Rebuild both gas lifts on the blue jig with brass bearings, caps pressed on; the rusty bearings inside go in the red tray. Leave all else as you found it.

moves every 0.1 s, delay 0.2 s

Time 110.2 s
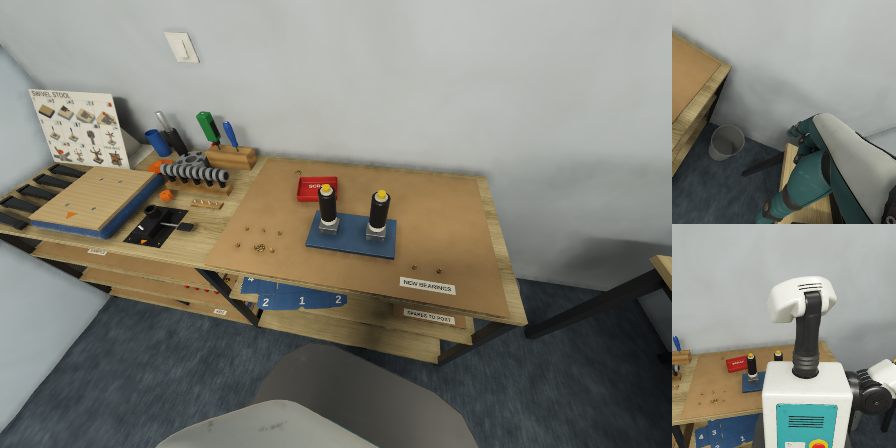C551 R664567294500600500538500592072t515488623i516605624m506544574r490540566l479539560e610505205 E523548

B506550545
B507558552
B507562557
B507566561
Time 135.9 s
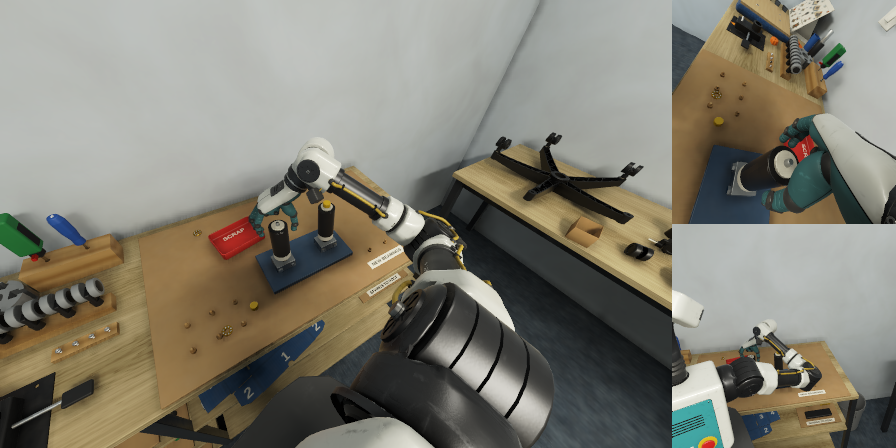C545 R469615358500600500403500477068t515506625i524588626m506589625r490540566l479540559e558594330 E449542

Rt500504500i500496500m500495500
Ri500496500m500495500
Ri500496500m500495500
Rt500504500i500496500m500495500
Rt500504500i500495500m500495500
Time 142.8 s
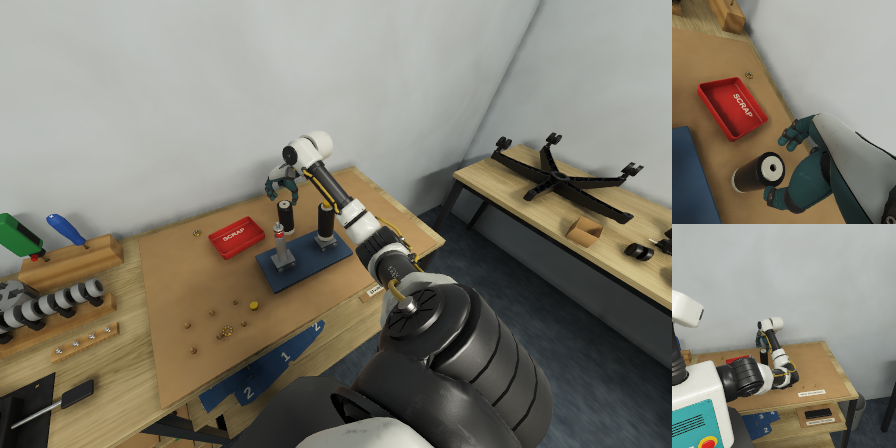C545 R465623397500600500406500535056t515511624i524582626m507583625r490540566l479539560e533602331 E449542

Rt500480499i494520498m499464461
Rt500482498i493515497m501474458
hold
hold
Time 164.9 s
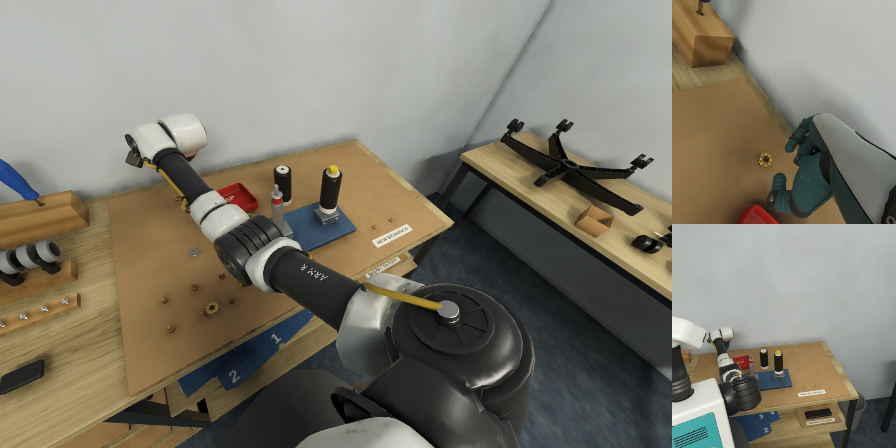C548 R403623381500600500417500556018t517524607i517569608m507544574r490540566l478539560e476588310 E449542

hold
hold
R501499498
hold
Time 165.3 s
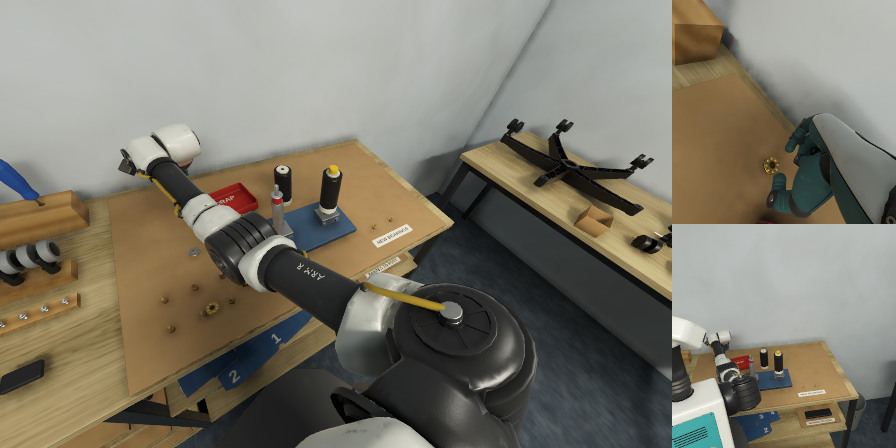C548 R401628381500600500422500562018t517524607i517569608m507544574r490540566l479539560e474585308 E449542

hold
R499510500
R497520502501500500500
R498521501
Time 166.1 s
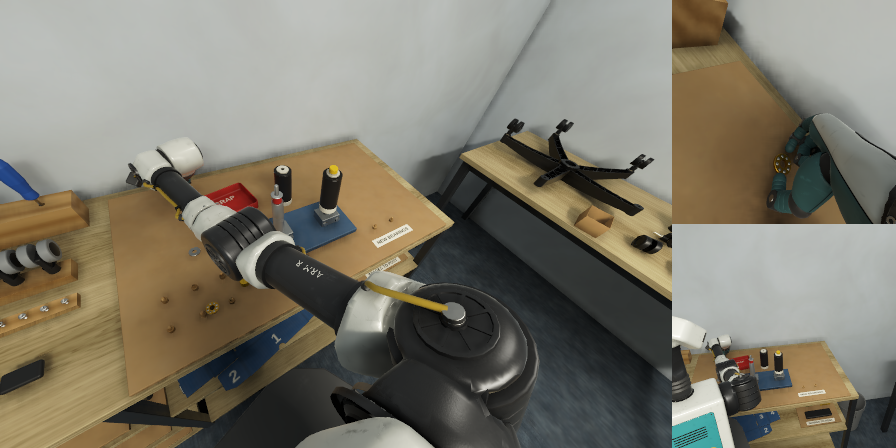C548 R400637382500600500422500562018t517524607i517569608m507544574r490540566l479539560e473583309 E449542

hold
hold
R502499498
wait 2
R502499498t500505500i501495500
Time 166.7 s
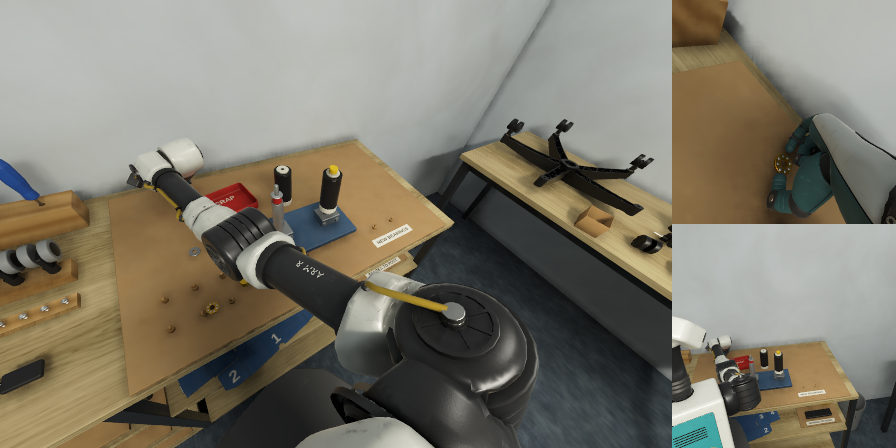C548 R400637383500600501422499562018t517524607i517569608m507544574r490540566l479539560e473583309 E449542

hold
Ri501495500
Ri500495500
Rt500498499i500499499
Rt500501499i500498499m500500499r500500499l500500499
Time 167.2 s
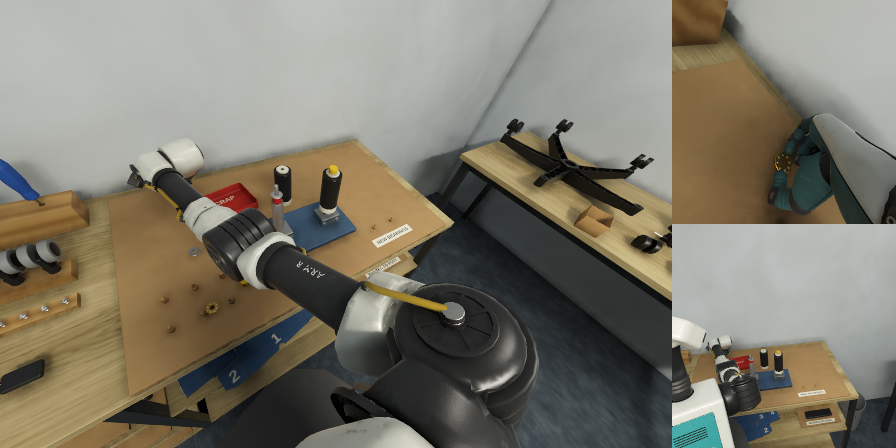C548 R400637383500600500422500562012t518527607i518565608m507544574r490540566l479539560e473584309 E449542

Rt500502498i501497498m500500497r500500497l501500497
Rt500503499
Rt500504499i501496499m500500497r500500497
Rm500500497r500500497l501500497
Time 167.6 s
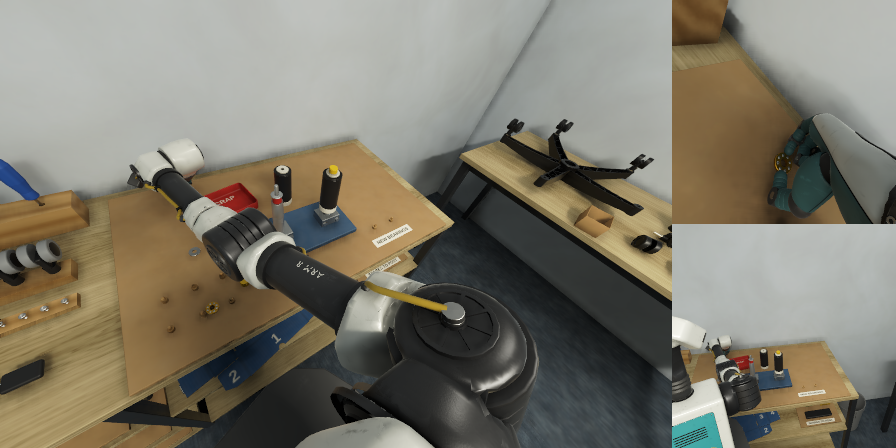C548 R400637383500600500422500562012t518527606i518564607m507544573r490540565l479539559e473583309 E449542

Rm500500497
Ri500495499m500500497r500500497
Rm500500497r500500497l500500498
hold
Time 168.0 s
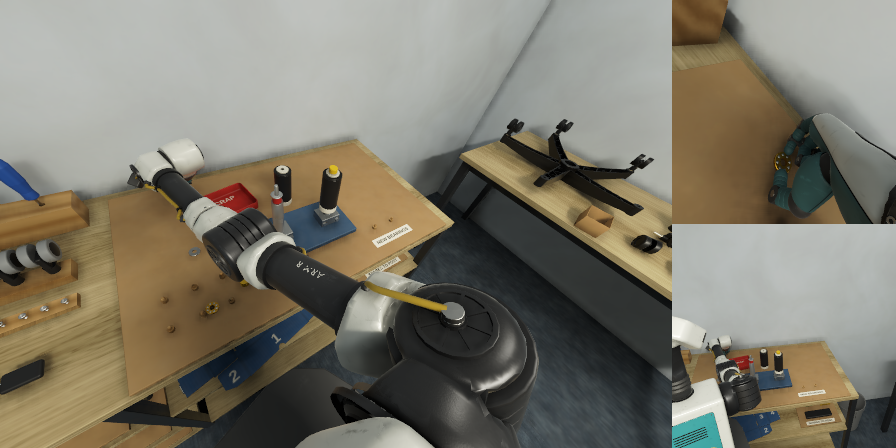C548 R400637383500600500422500562011t518528606i518564607m507544569r491540561l479539555e473584309 E449542

R501498498m500500497r499501498l500501498
R501495498
R501492498
R501485498m500501499r500501499l500501499
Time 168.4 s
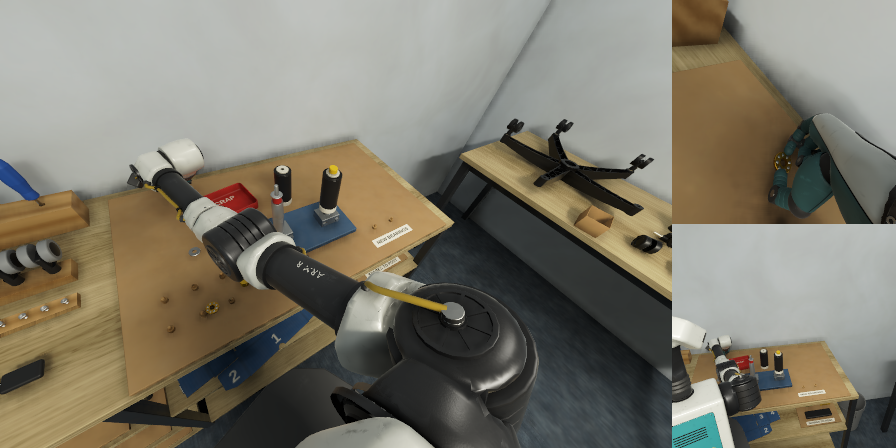C548 R400637382500600500422500562011t518528606i518564608m507544566r491540558l479540553e473584309 E449542

R502478497
R507468495
R515463493r500502499
R525469489
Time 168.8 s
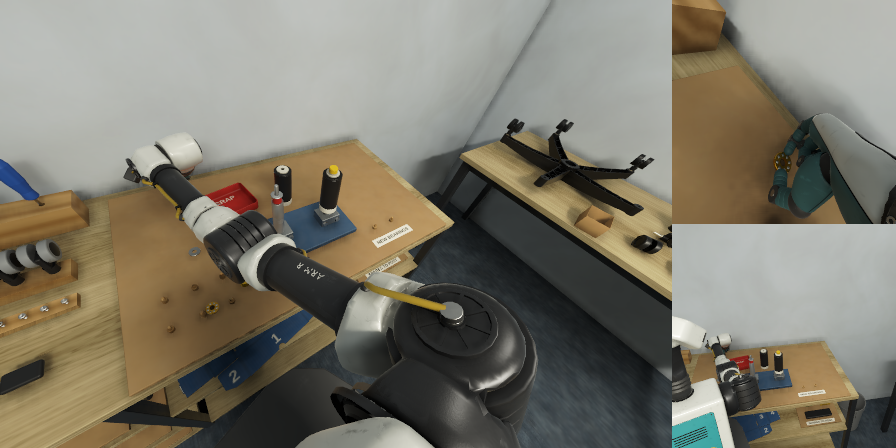C548 R400632382500600500422500562011t518529606i517564608m507544564r490541557l479541552e474585309 E449542

R533479486
R540487483
R544490482
R541494483
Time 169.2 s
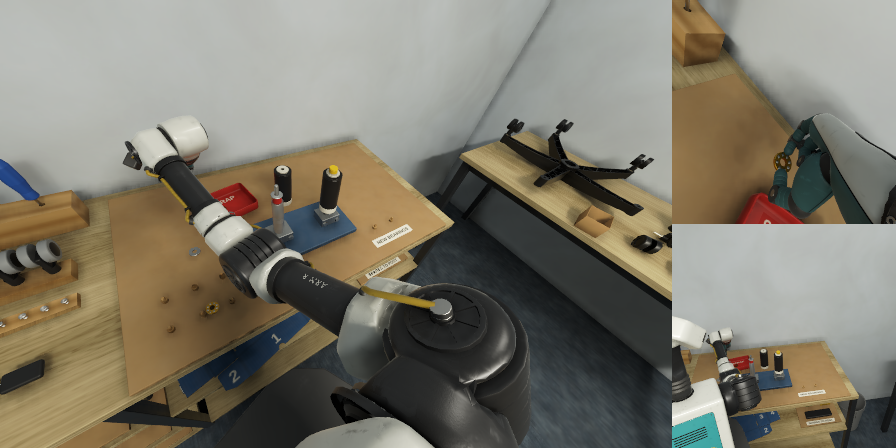C548 R408621379500600501422499562011t518529606i517564608m507545564r490543556l479541552e479595306 E449542

R531496487
R519497491
R508498496
hold
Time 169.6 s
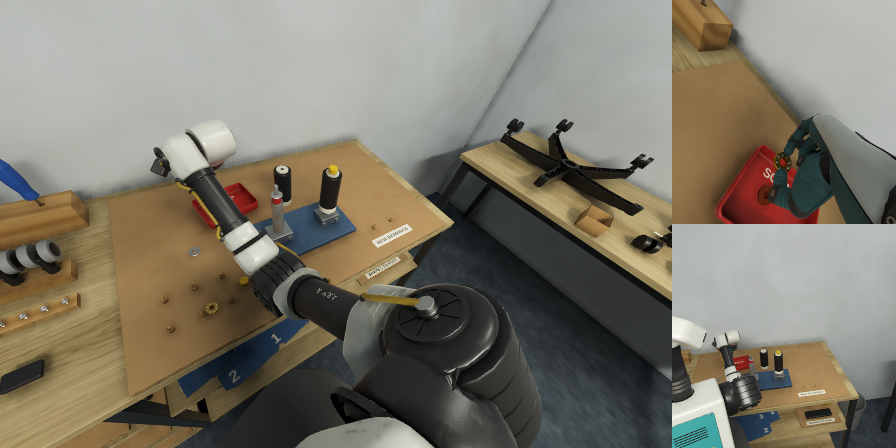C548 R425618372499600501422499562011t518529606i517564608m507545564r490543556l479541552e489608304 E449542

hold
hold
R501498499
hold
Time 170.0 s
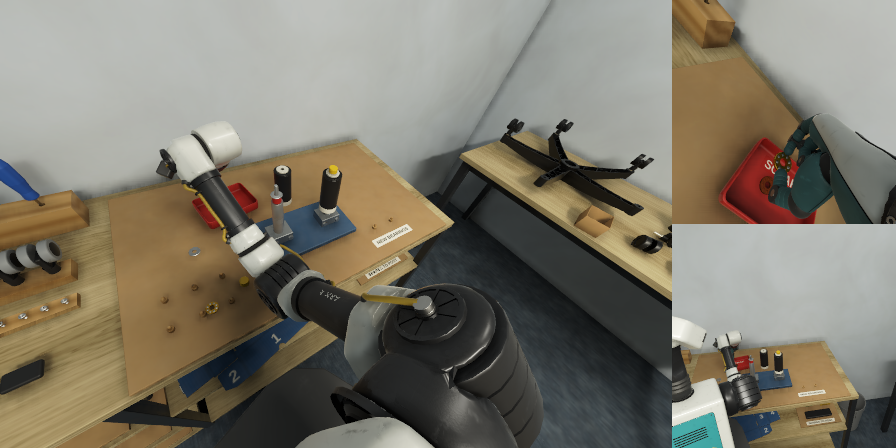C548 R428618371500600500422500562011t518529606i517564608m507545564r490543556l479541552e491609304 E449542

R500493499e501494500
R500485499500500501500e501486500
R500476498e502477499
R501473498t499502499i501494497e502472498
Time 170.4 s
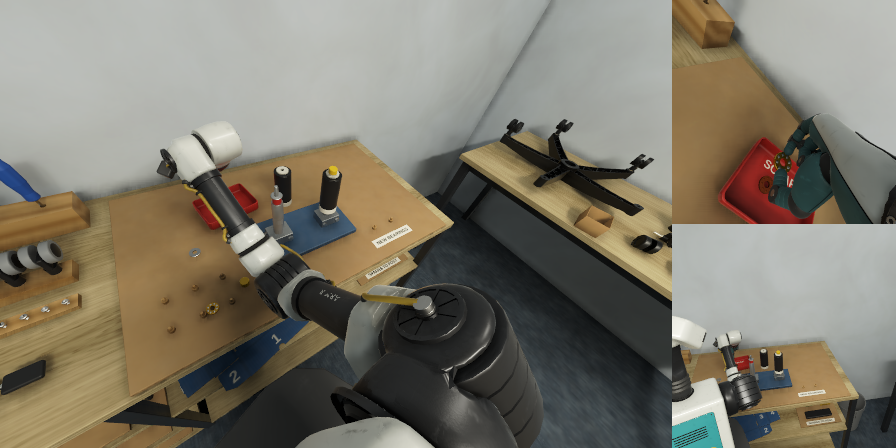C548 R428618372500600500422500562011t518529606i517564608m507545564r490543556l479541552e491608304 E449542

R500470498e500469499
R500474499e501471499
R500478499e502474498
R500480499e502475498
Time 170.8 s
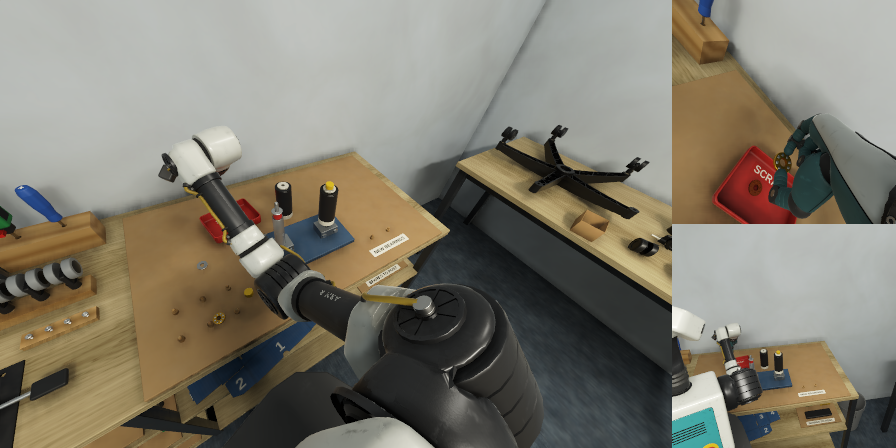C546 R423616374499600500421499562011t518528607i518564608m507545564r490543556l479541552e487607307 E449542

R500479499501500500500e502475498
R500479499e502475498
R500478498e502475498
R500480498e502475499
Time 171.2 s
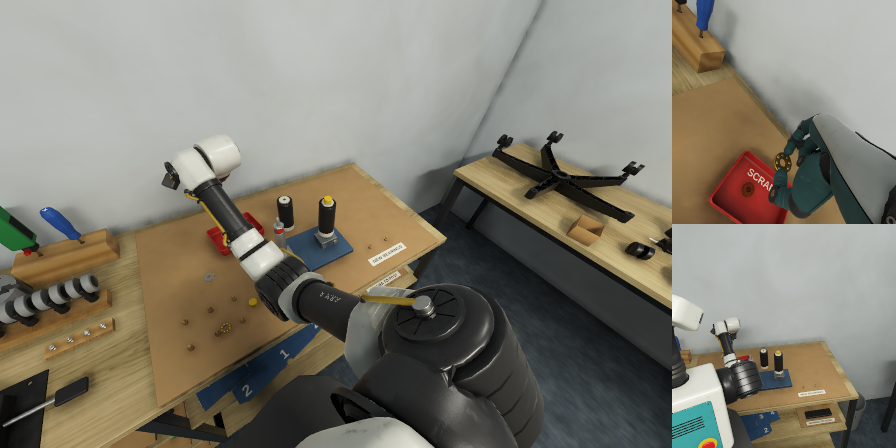C545 R419617377499600501421499562011t518528607i518564608m507545564r490543556l479541552e484607309 E449542

R500480499e502475499
R501481499e502475499
R501485499e503476498
R500491499500500500500e502484499
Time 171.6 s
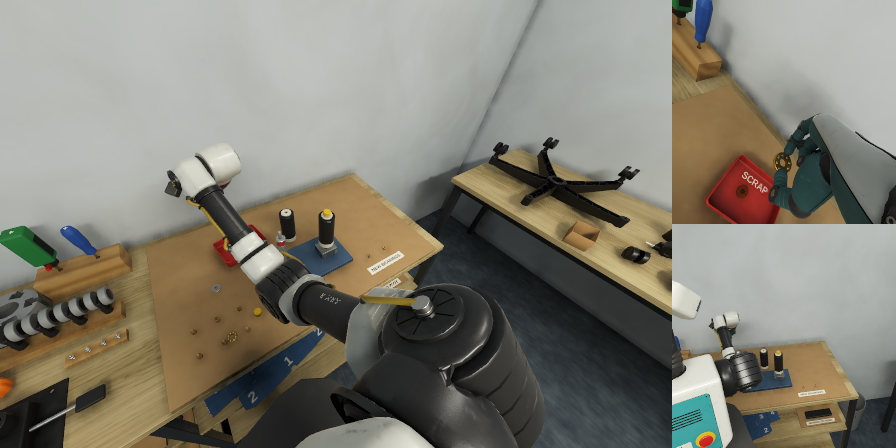C544 R416619379499600501421499561011t518528607i518564608m507545564r490543556l479541552e481606310 E449542

R500497498
hold
R500497499500500500500
hold
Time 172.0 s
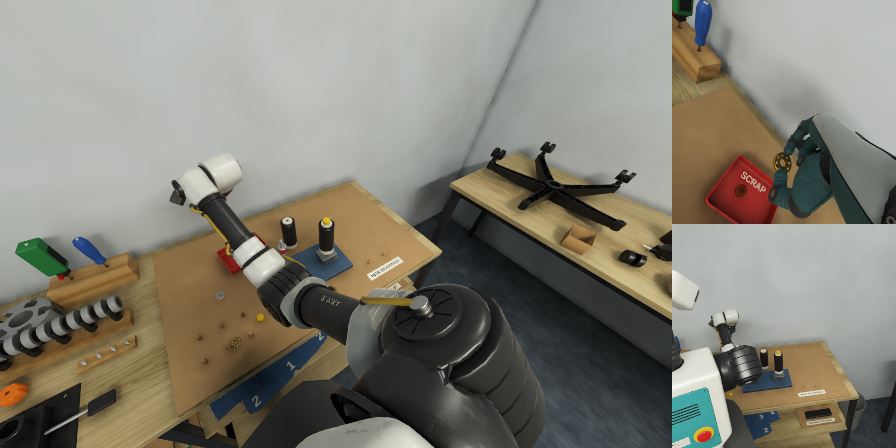C544 R414622380499600501421499561011t518528607i518564608m507545564r490543556l479541552e481606311 E449542

hold
R515493493
R530491487500500499500
R542490483
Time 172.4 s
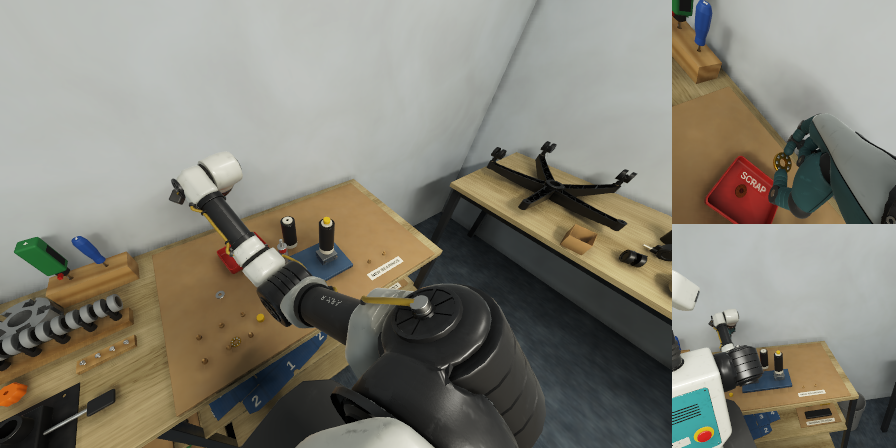C544 R415622380499600500421499561011t518528607i518564608m507545564r490543556l479541552e481606310 E449542

R547489480499500500500
R551489479
R551489479
R551490479
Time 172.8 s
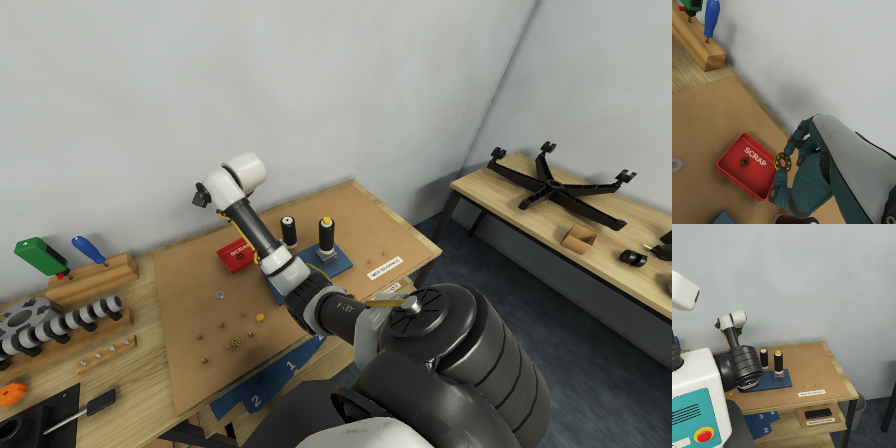C544 R433618374500600500421499562011t518528607i518564608m507545564r490543556l479541552e493614310 E449542

R551492479
R549497480
R544503481
R529510485
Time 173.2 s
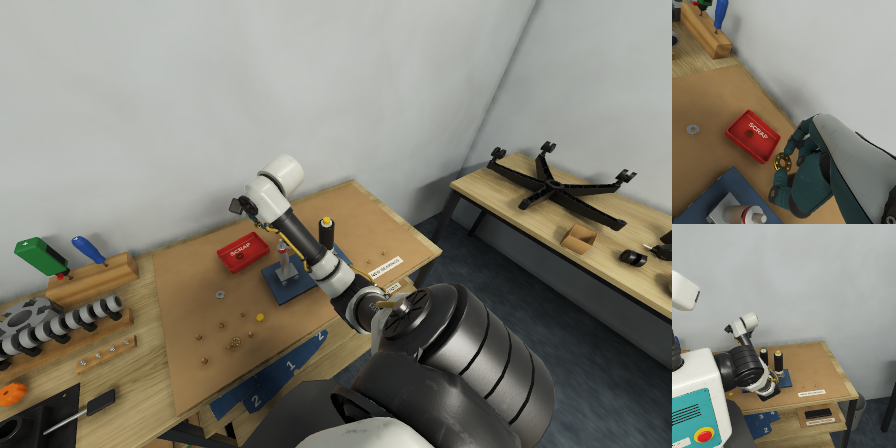C544 R455615366500600501421499562011t518528607i518564608m507545564r490543556l479541552e517620314 E449542

R515513491
R504509496
hold
hold
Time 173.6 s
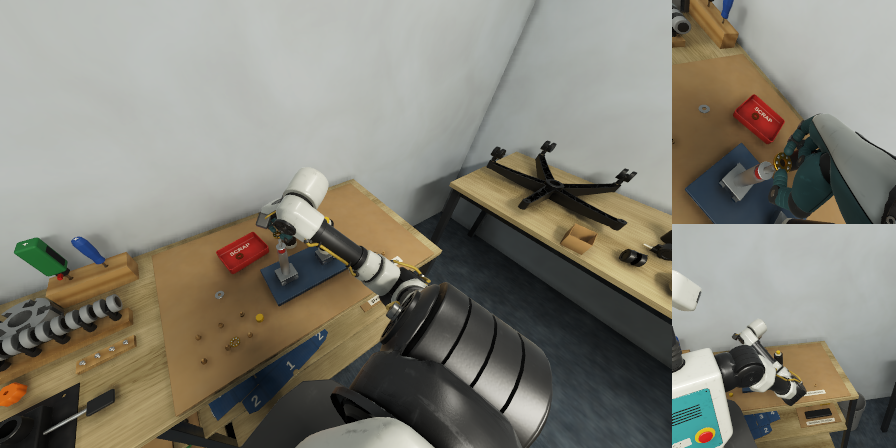C544 R465620361500600500421500562011t518528607i518564608m507545564r490543556l479541552e543616317 E449542

hold
hold
hold
R499498499
R498498500
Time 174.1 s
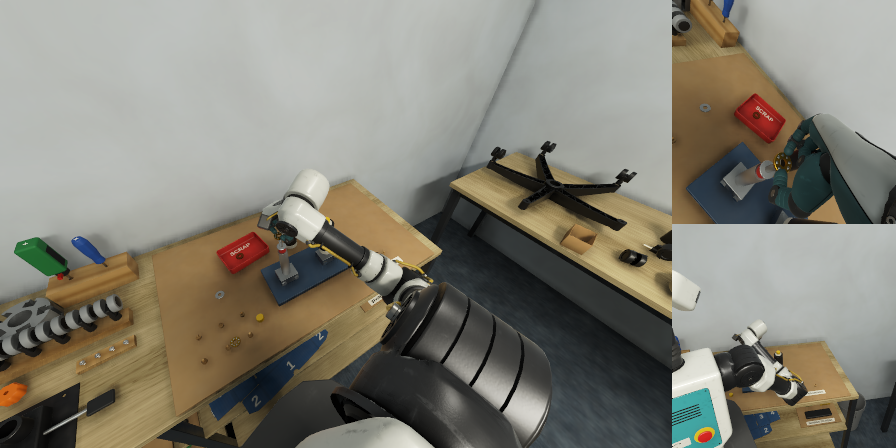C544 R465620361500600500421500562011t518528607i518564608m507545564r490543556l479541552e545616317 E449542

hold
hold
hold
R500503499
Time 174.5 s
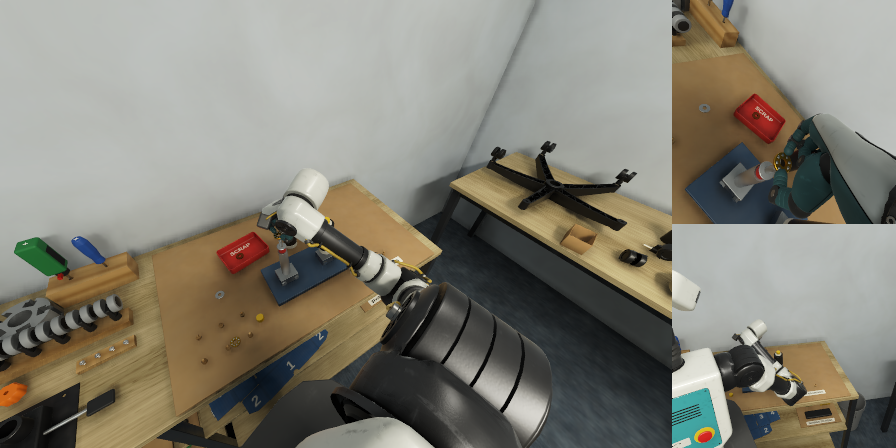C544 R465620362500600500421500562011t518528607i518564608m507545564r490543556l479541552e544616317 E449542

R501508499
R501510499
R500508499
R500509499
R500511498
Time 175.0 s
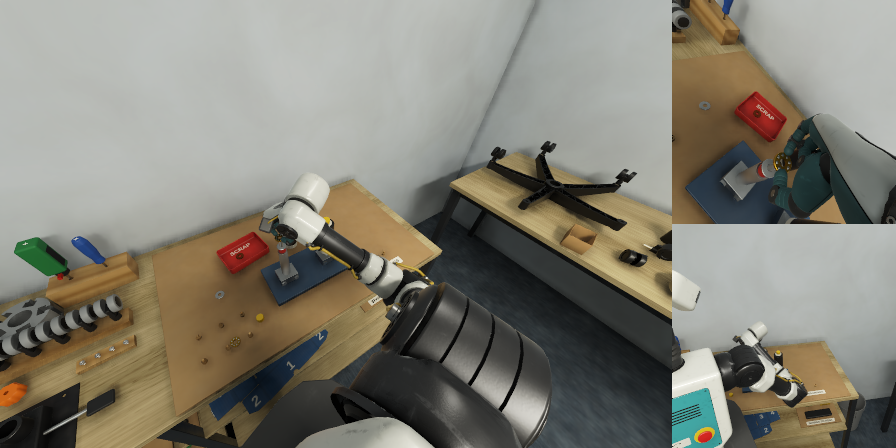C544 R466623362500600500421500562011t518528607i518564608m507545564r490543556l479541552e545617316 E449542

R500512498
R499510499
R499506499
hold
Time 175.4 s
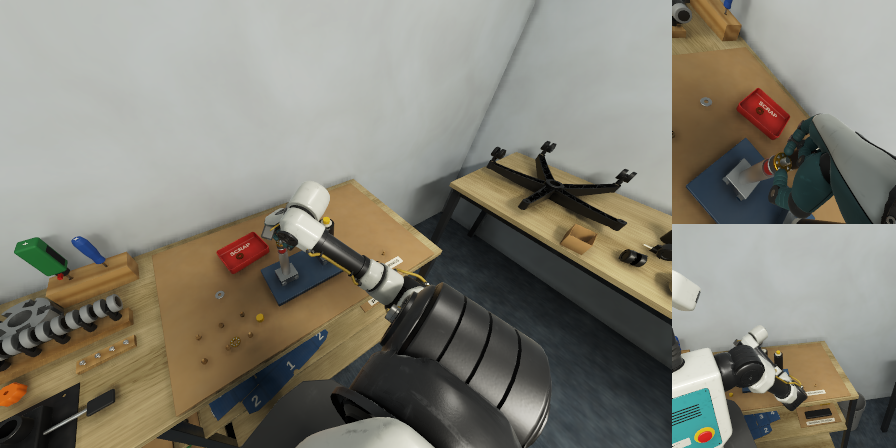C544 R466628362500600500421500562011t518528607i518564608m507545564r490543556l479541552e546619313 E449542

hold
hold
Rt500501500i501497499
Rt500500501i500499500
Rt500498500i500502500
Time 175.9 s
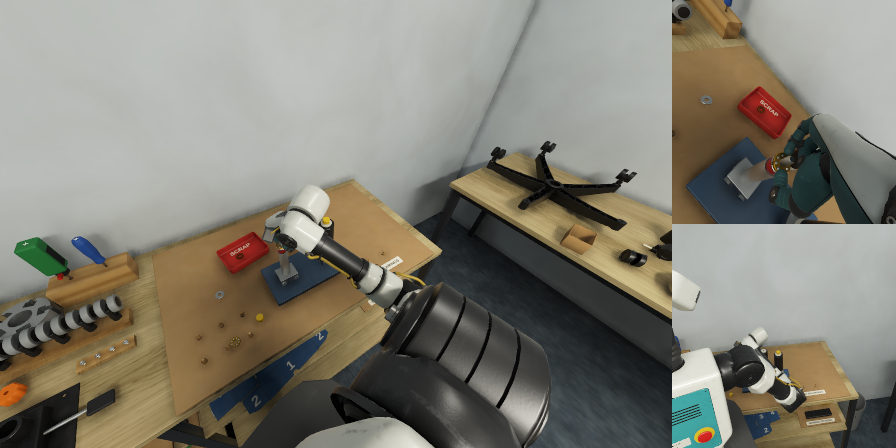C544 R466630362500600500421500562011t517528607i518564608m507545564r490543556l479541552e546620312 E449542

Rt499495501i499505500
hold
Rt500498500m500499502r500499502l500499502
Rm500499506
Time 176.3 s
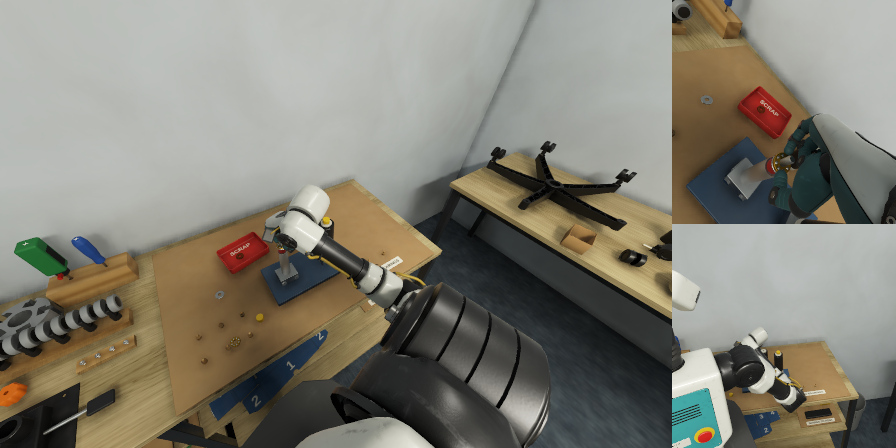C544 R466630362500600500421500562014t517526607i517566608m507545564r490543556l479541552e546620312 E449542

Rm500500506r500498506l500498505
R499497499t500500499m500500506r500499504l500500504
R499494499m500500505l500500503
R500488499r500500502l500500502
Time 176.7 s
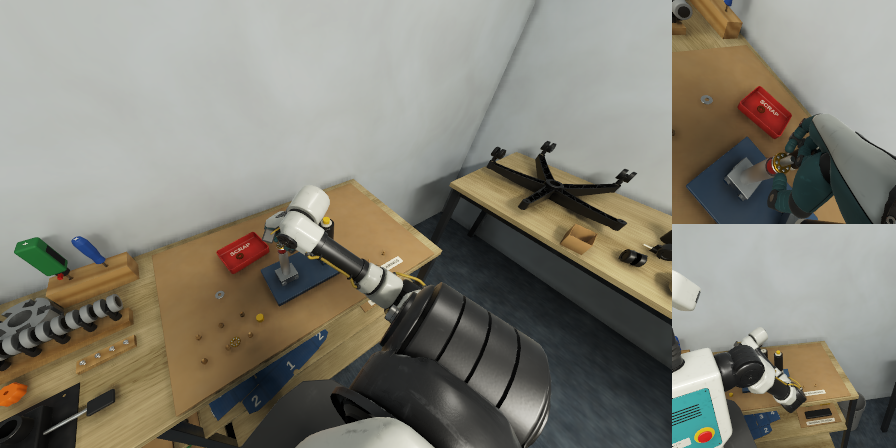C544 R466630362500600500421500562017t517524607i517569608m507544568r490541559l478540554e546620312 E449542

R500481499m500500503
R496477496501499500500r500500502l500500502
R490477491500497500500r500500502l501500502
R480487485500495500500
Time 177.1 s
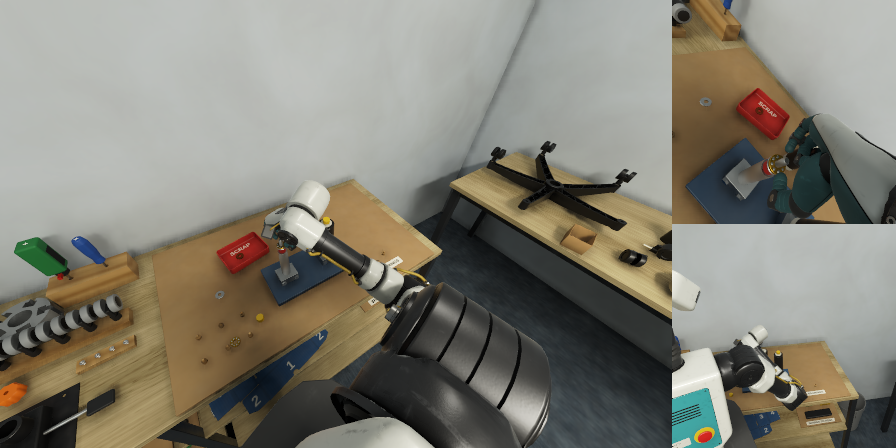C544 R466626362500600500421500562017t517524606i517569608m507544573r490541563l478539558e546618314 E449542

R470504479500491499500r500500502
R461517475500488499500
R458524476500485500500
R458528480500484500500
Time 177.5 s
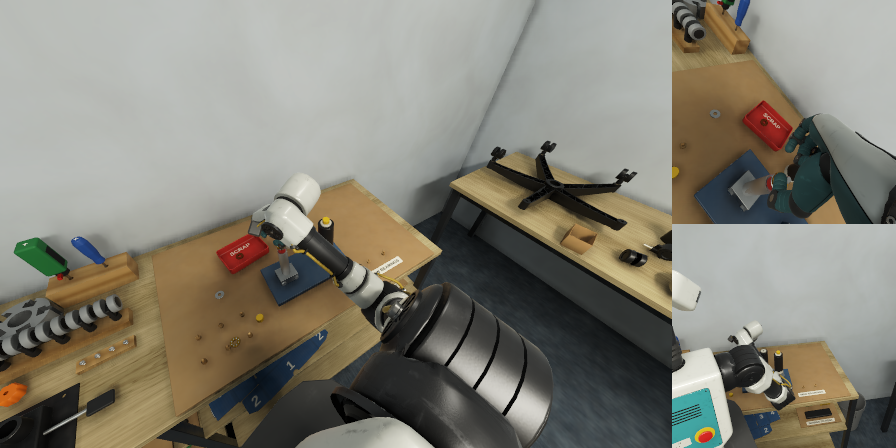C544 R460621358500600500418500557017t517524606i517569608m507544574r490541565l479539559e529624309 E449542

R459529484501483500500
R458530488501482500500
R457530492500482500500
R458532495500482500500
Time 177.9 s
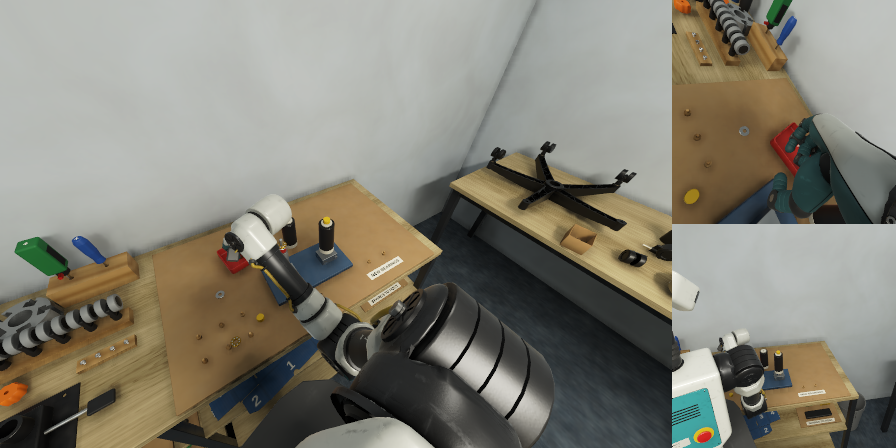C544 R443632349500600499407501538017t517524606i517569608m507544574r490541566l479539560e509629294 E449542

R460535497500483501500
R466538499501485501500
R473542500501487501500
R482540500500490501500
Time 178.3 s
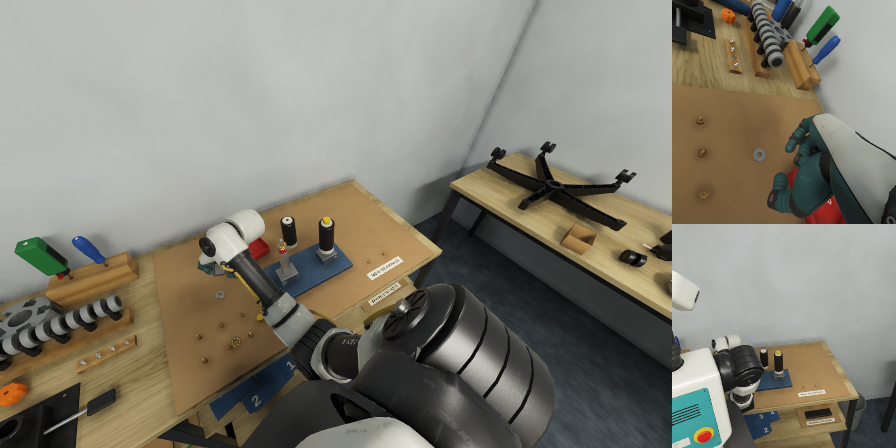C544 R423648345501600499400501509017t517524606i517569608m507544574r490541566l479539560e497626291 E449542

R491532501500493501500
R498519501501496500500
R500508500
hold
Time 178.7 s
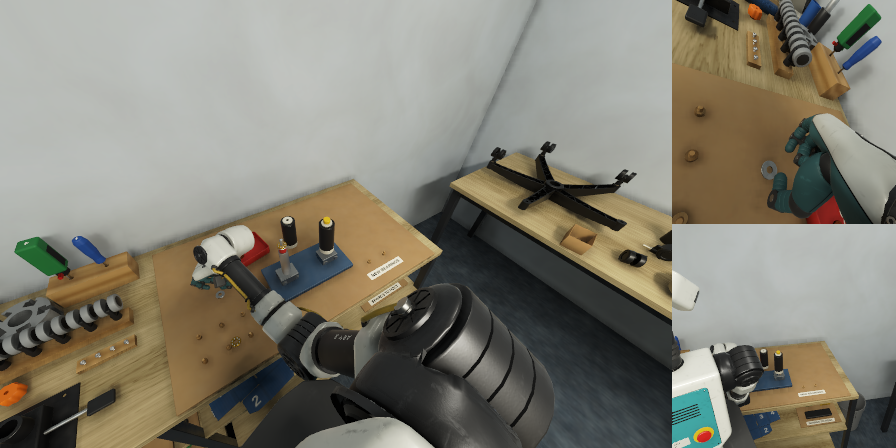C544 R414665346500600499400500493017t517524606i517569608m507544574r490541566l479539560e492623293 E449542

hold
R502507498
R502515498
R502516499
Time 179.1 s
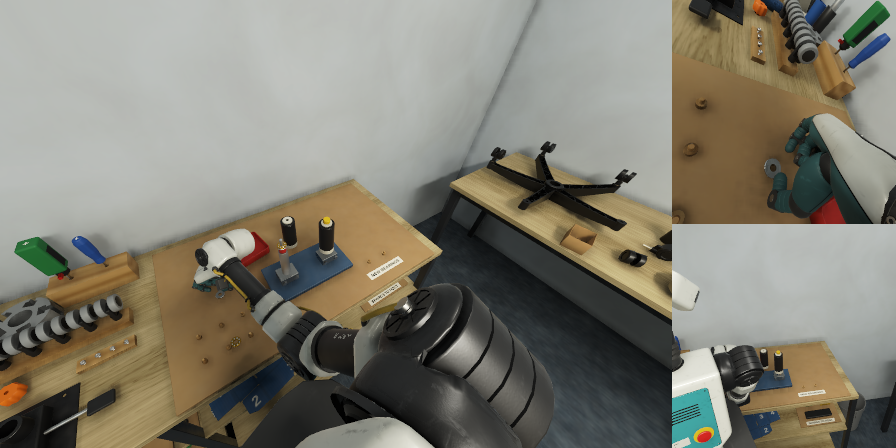C544 R414667346501600500400501491017t517524606i517569608m507544574r490541566l479539560e492623293 E449542

R501510499500500501500
hold
R501501498
hold
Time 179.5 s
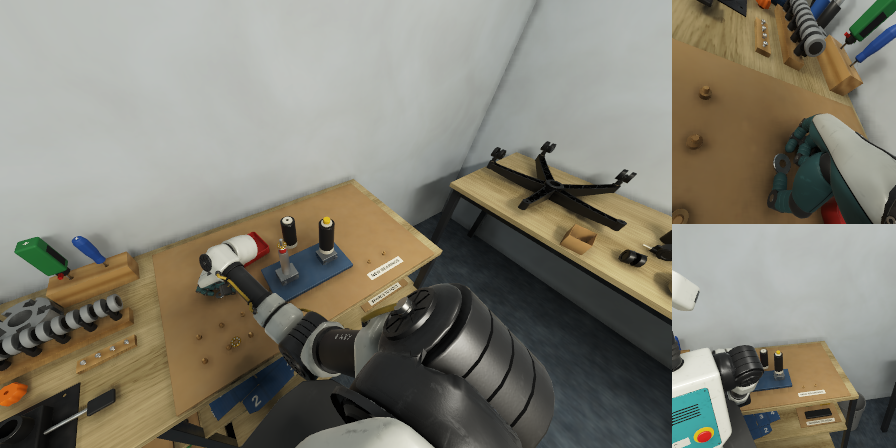C544 R415673346500600500400500491017t517524606i517569608m507544574r490541566l479539560e493624293 E449542

Ri500501500
Rt501505500i501496500
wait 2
Ri500496501
Rt500502500i500496501
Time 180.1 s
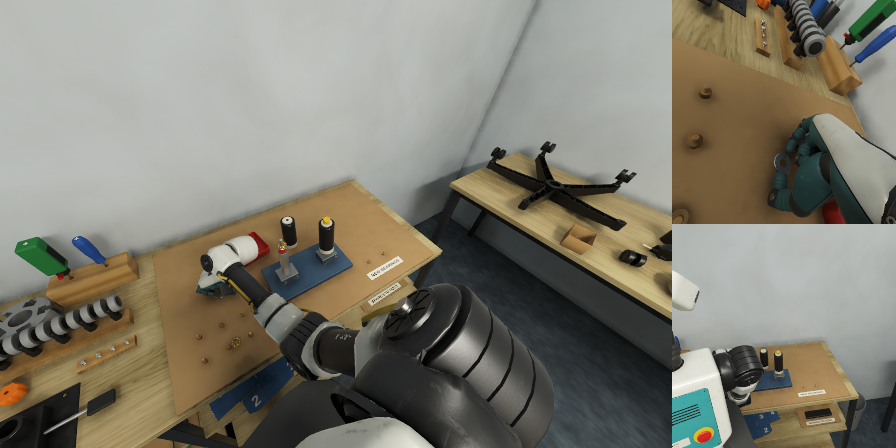C544 R415674346500600500400500492015t517526606i517568607m507544574r490541566l479539560e493624293 E449542

Rt500498500i500499500
Rt500501499i500498499m500500498r500500498l500500498
Rt500502498m500500497r500500497
Rt500504499i500497499m500500497l500500497
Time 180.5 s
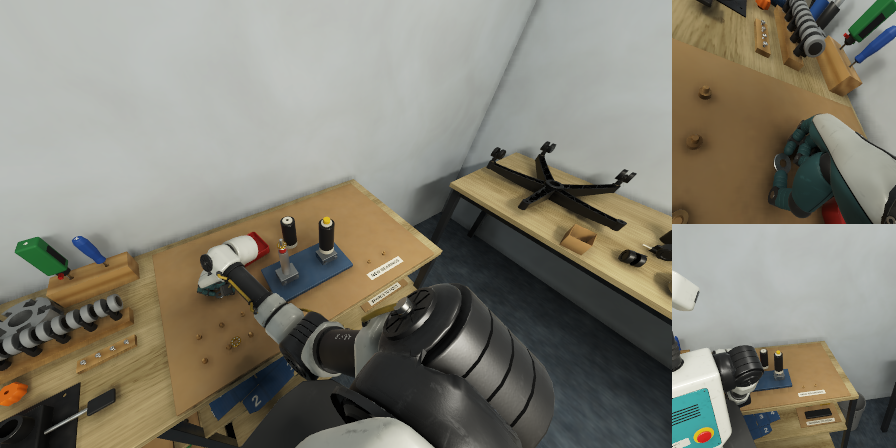C544 R414673346500600500400500491012t517527606i518564607m507544574r490541566l479539560e493624293 E449542

Rm500500497r500500497
Ri501495499m500500497r500500497l501501498
Rm500500497l501501498
Rm500500497r500500497l501501498
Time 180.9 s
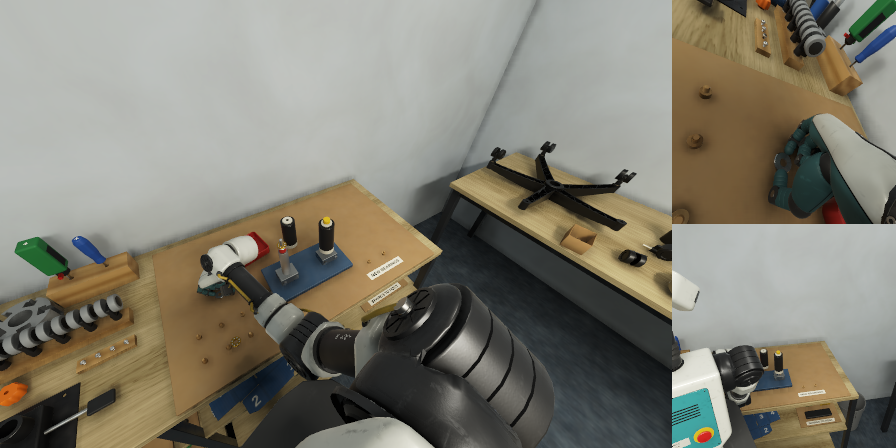C544 R414674346500600500400500491011t518528606i518565607m507544571r490541563l479539557e493624293 E449542

hold
Rm500500497r499500497l500500498
R501498498
R501494498m500500497r499501498l500500498
R500488499
